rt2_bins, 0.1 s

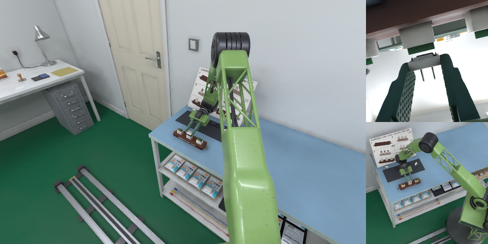R 728 30 867, -66 67 -35, -71 -70 0, 32. Head -9 39. Camera 25 181 1525, 77 -12 -63, -16 -99 0

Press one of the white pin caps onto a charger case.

0 129 128 127 130 128 130 203 128 128
